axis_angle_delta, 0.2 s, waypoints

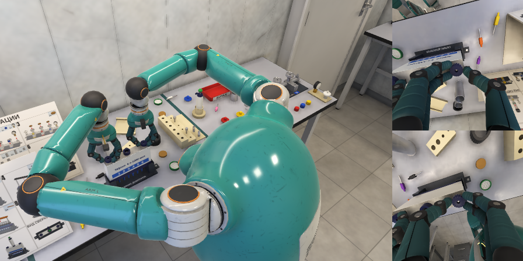R 405 -33 169, 0 0 -100, -58 -82 0, 19, tips 0 -19 146, 12 17 146, -12 17 147. L 453 100 170, 0 1 -100, 57 82 1, 19, tips 0 19 146, 12 -18 148, -12 -17 146. Base. Camera -146 509 924, 38 -63 -67, -84 -55 4

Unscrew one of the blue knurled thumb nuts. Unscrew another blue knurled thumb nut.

right position: 0.0 -0.1 0.0; rotation: 0.00 0.00 -1.00 48.5; gripper: 2.5; thumb: 0.0 -0.3 0.0; index: 0.0 0.4 0.0; middle: 0.0 0.3 0.0
left position: 0.1 -0.1 0.0; rotation: 0.00 0.00 -1.00 48.7; gripper: 2.6; thumb: 0.0 0.3 0.0; index: 0.0 -0.3 -0.1; middle: 0.0 -0.6 0.0
base: 0.0 0.0 0.0
